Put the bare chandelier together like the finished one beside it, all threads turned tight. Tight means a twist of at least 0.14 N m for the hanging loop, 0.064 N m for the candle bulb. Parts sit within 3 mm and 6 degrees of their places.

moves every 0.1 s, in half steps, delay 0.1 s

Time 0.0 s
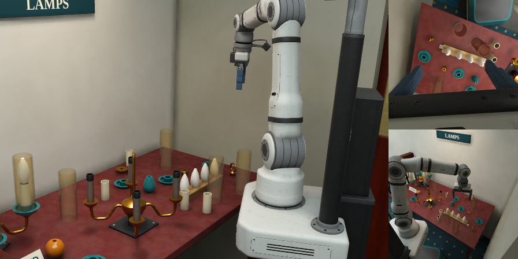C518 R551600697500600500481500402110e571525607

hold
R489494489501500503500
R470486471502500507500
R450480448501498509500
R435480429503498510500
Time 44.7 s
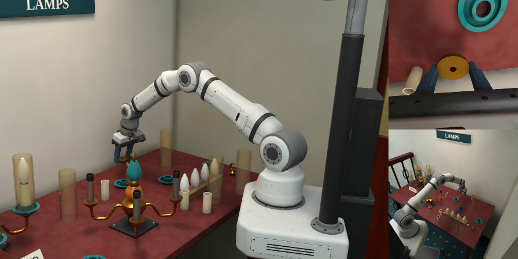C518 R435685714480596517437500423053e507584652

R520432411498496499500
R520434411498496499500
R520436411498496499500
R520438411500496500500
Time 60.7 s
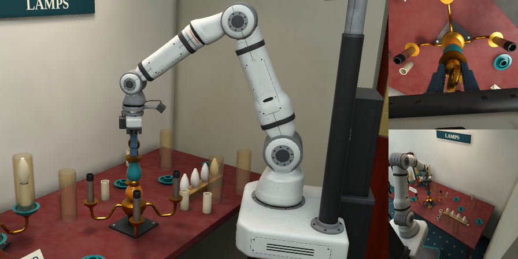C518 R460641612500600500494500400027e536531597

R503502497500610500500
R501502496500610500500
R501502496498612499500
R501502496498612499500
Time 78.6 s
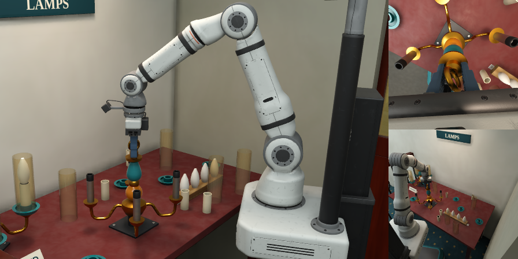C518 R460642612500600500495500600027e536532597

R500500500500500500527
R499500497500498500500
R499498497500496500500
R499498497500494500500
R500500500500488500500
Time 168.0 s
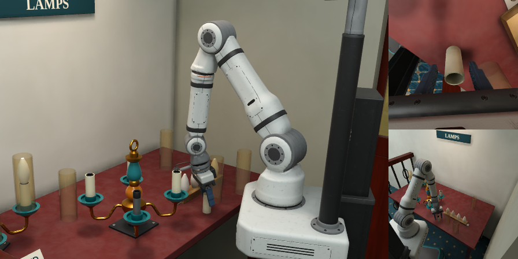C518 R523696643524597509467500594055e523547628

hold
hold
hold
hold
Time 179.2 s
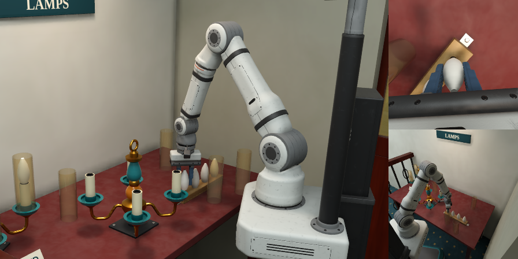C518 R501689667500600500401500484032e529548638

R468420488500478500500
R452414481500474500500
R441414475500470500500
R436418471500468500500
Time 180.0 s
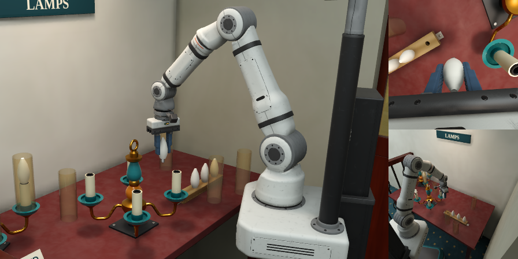C518 R476653656500600500418501443032e536535616

R424436468498464499500
R424442468497464501500
R428456470499464502500
R436472473500466500500
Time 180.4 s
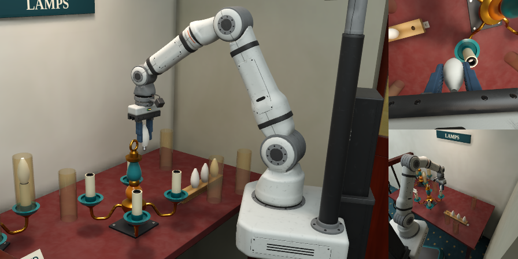C518 R462641650501600500434500425032e533535613

R454498480500474500500
R472516489500482500500
R489514496499490502500
R496504499
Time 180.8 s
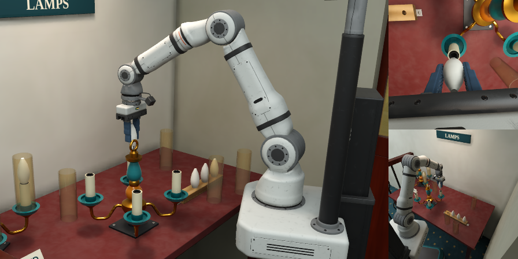C518 R454641646501600500448500414032e528538612

hold
hold
R502514501
R501528503501500503500
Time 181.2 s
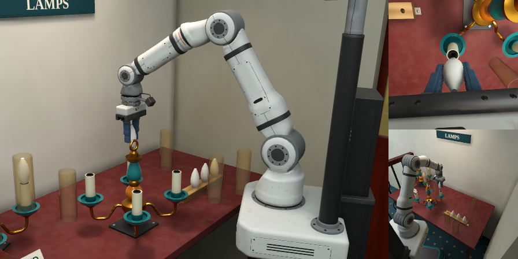C518 R454642646500600500449500414032e527538612

R501532503
R502528501
R500524500
R500522500
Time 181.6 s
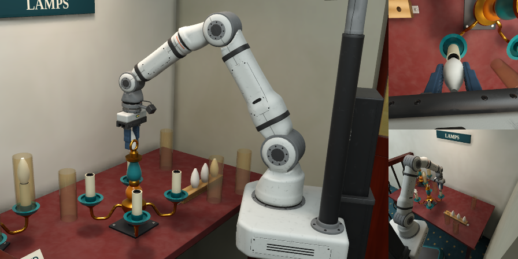C518 R454649647499600500449500414032e525540613

hold
hold
hold
R503502499501544498500
R503502499501590498500
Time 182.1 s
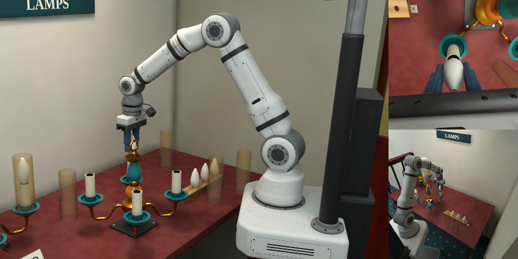C518 R454650647499600500446500416032e524540614

R501504498500608500500
R501504498500610500500
R501502498500610500500
R501502498501610498500
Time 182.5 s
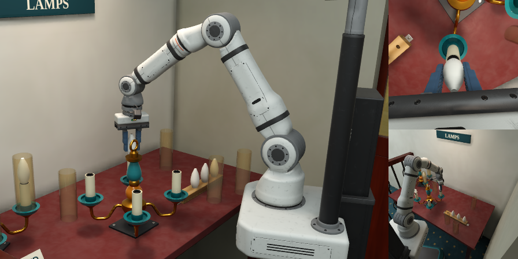C518 R454650647499600501405499469032e524540613

R501502498500610500500
R499502497500610500500
R499502497498608499500
R499502497498608499500
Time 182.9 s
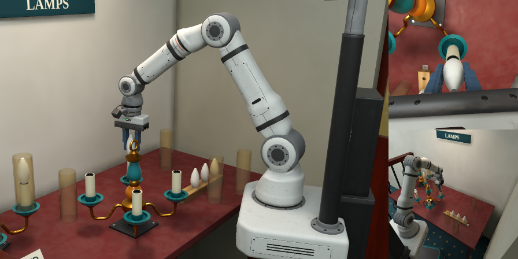C518 R454650646499600501417499557032e524540613

R498502499500610500500
R498502499501610498500
R498502499498608499500
R498502499498602499500
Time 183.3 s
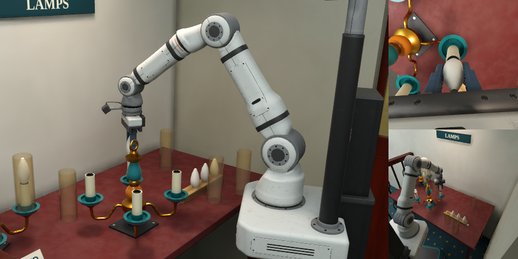C518 R454650646500600501484499599032e524541613

R498502499500566500500
hold
hold
hold
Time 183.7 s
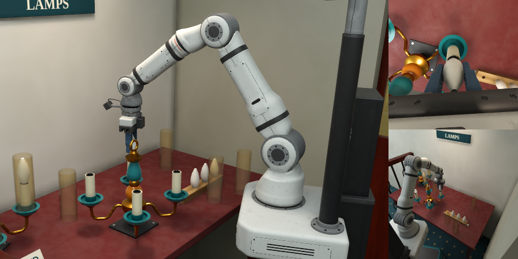C518 R454651646501600501523499597032e524541613

R500500500500500500500
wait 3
R500502500500496500513
R498502499498488499500
R498502499498450499500
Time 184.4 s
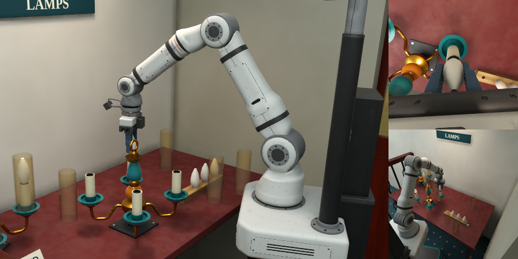C518 R454651646501600501521499598032e524541613

R500502500499410502500
R502498501499392502500
R502498501500388500500
R500500500500388500500
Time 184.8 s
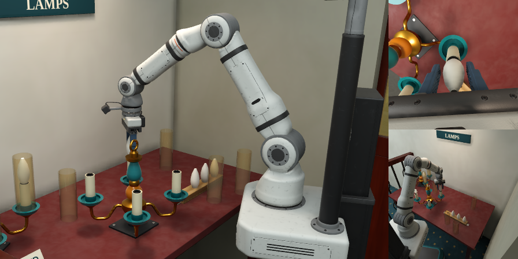C518 R454651646500600501458499591045e524541614

R500500500498388499500
R502498501498388499500
R502500501500386500500
R500500500500386500500
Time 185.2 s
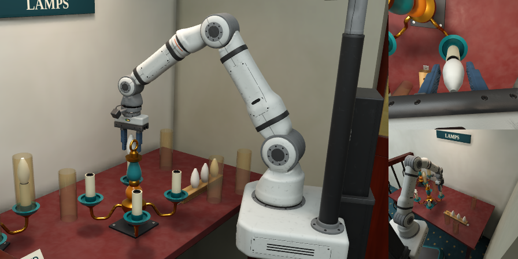C518 R454651646500600500405500530045e524541614

R500498500500388500500
R500498500500388500500
R500500500500388500500
R500500500500388500500
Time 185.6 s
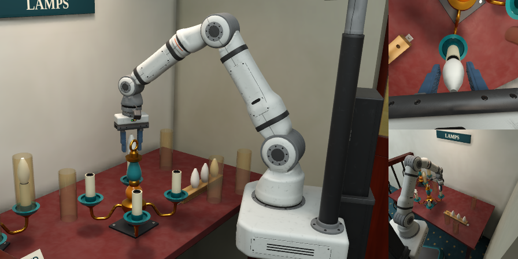C518 R454651647500600500414500450045e524541614

R500500500500388500500
R500500500500388500500
R500500500501388498500
R500500500501388498500
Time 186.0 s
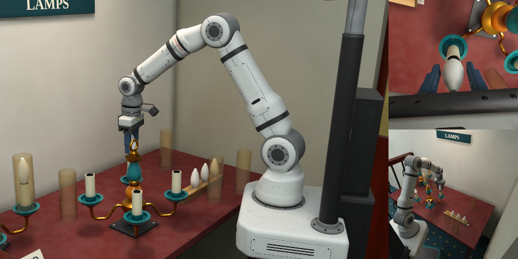C518 R454651647500600500489500401045e524541614

R500498500500388500500
R500498500500386500500
R500500500500386500500
R500500500500388500500
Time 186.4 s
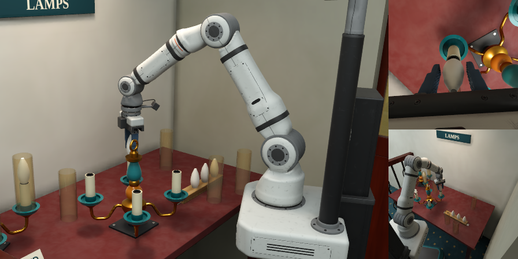C518 R453651646500600500567500425045e524541614

R500500500500388500500
R500498500500388500500
R500500500500388500500
R500500500500388500500
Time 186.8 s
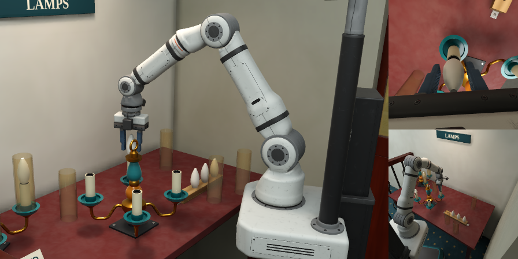C518 R453651646500600500599500488045e524541614

R500500500500388500500
R500500500500388500500
R501500498500394500484
R501500498500432500500
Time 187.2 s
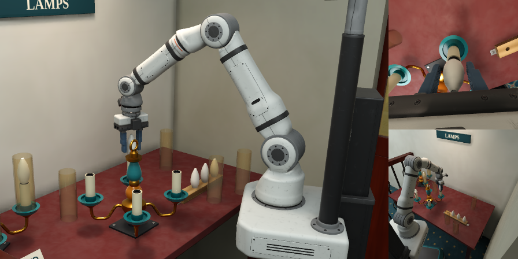C518 R453651646500600500570500572045e524541614

R500498500500480500500
R500500500500538500500
R500500500500586500500
R500500500500608500500
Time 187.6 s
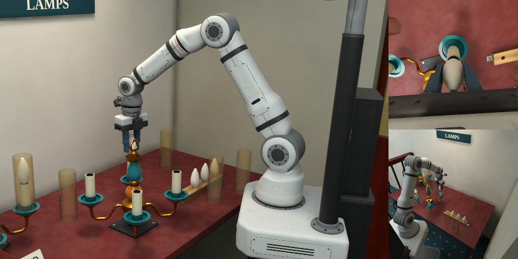C518 R453651646500600500576500565033e524541614

R500500500500612500500
R500500500500614500495
R500500500500614500500
R500500500500612500500
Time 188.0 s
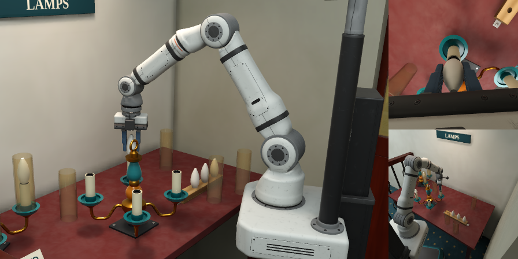C518 R453651647500600500599500487032e524541614

R500500500500612500500
R500500500500612500500
R500500500500612500500
R500500500500612500500
